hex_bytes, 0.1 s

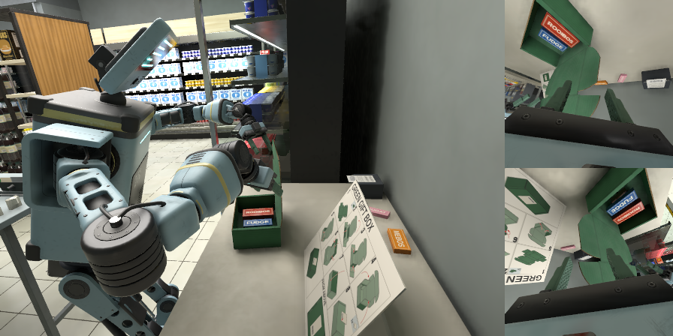R 21 343 726, 41 71 58, -82 0 58, 63. L 22 346 1136, 40 71 -58, 82 1 58, 62. Base. Camera 604, -3 35 94, 100 7 0

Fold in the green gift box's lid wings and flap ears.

7D57E98E17F68078076CE7D68208EB8008008006E98047FF800
